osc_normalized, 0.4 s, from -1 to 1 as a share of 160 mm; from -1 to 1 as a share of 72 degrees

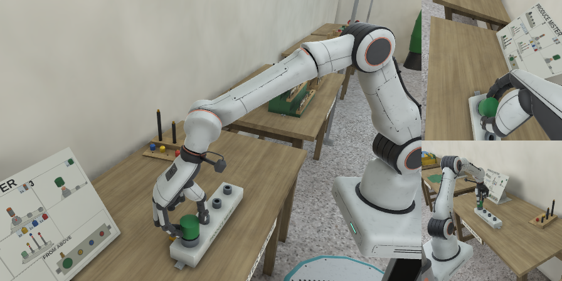R 667 183 108, -28 -9 -96, 89 34 -29, 48, tips 22 30 176, 34 99 178, 9 100 178, -14 60 80, -31 60 73. Base. Camera 586 794 697, 3 -88 -48, -100 -4 1

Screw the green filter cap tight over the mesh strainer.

[-0.001, -0.015, -0.003, -0.004, -0.002, -0.430, 0.51, 0.000, 0.000, 0.000, 0.000, 0.000, 0.000, 0.000, 0.000, 0.000, -0.003, 0.009, -0.004, 0.000, 0.000, 0.000, 0.000, 0.000, 0.000]
